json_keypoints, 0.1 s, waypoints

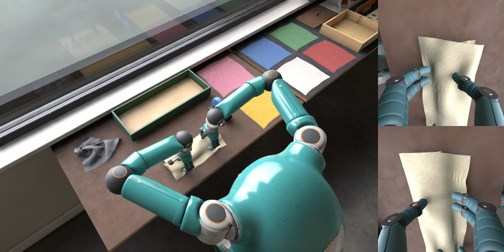R 454 -64 42, 15 0 -99, -99 -1 -15, 47, tips 0 -35 146, 12 29 147, -12 29 147. L 435 102 34, 11 -1 -99, 99 0 11, 42, tips 0 31 146, 12 -28 147, -12 -29 147. Base. Camera -69 425 1119, 49 -35 -80, -61 -79 -2
{"right": {"points": [435.7, -64.9, 160.1, 487.2, -64.1, 46.7, 420.9, -64.8, 36.4], "thumb": [0.0, -35.5, 146.3], "index": [11.5, 28.6, 146.6], "middle": [-11.5, 28.8, 146.7]}, "left": {"points": [422.1, 103.7, 152.9, 465.7, 102.4, 36.9, 404.1, 102.3, 30.3], "thumb": [0.0, 30.7, 145.6], "index": [11.5, -28.2, 146.6], "middle": [-11.5, -28.7, 146.8]}, "base": [0.0, 0.0, 0.000]}

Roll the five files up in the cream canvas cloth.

{"right": {"points": [426.3, -64.6, 153.4, 488.6, -63.2, 44.9, 420.1, -63.9, 28.5], "thumb": [0.0, -34.5, 145.3], "index": [11.5, 32.6, 146.6], "middle": [-11.5, 32.8, 146.7]}, "left": {"points": [411.3, 104.2, 146.5, 466.7, 102.7, 35.1, 402.1, 102.5, 22.4], "thumb": [0.0, 33.5, 146.1], "index": [11.5, -27.4, 146.5], "middle": [-11.5, -28.3, 146.7]}, "base": [0.3, 0.0, 0.000]}
